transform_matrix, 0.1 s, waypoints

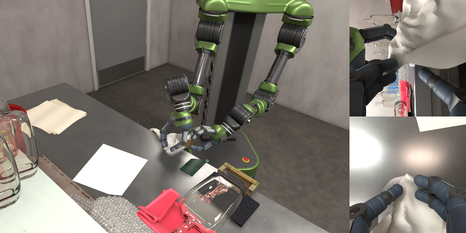R 610 -461 779, 26 -37 -89, -61 -78 14, 15, tips 0 -15 144, 12 17 146, -12 17 146. L 580 -361 773, 33 -94 -4, 8 7 -99, 31, tips 0 24 146, 12 -23 146, -12 -24 147. Camera 1350 -570 1403, -83 13 -55, 11 99 7
right matrix: 0.749 -0.610 0.259 0.610 -0.507 -0.779 -0.369 -0.461 0.427 0.145 -0.893 0.779; gripper: 0.015; thumb: 0.000 -0.015 0.144; index: 0.012 0.017 0.146; middle: -0.012 0.017 0.146
left matrix: -0.939 0.083 0.333 0.580 -0.327 0.070 -0.942 -0.361 -0.101 -0.994 -0.039 0.773; gripper: 0.031; thumb: 0.000 0.024 0.146; index: 0.012 -0.023 0.146; middle: -0.012 -0.024 0.147

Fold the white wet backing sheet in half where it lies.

right matrix: 0.744 -0.620 0.251 0.610 -0.520 -0.772 -0.365 -0.461 0.420 0.141 -0.897 0.771; gripper: 0.017; thumb: 0.000 -0.017 0.145; middle: -0.012 0.017 0.147
left matrix: -0.961 0.093 0.259 0.575 -0.254 0.062 -0.965 -0.323 -0.106 -0.994 -0.035 0.776; thumb: 0.000 0.025 0.146; middle: -0.012 -0.023 0.147
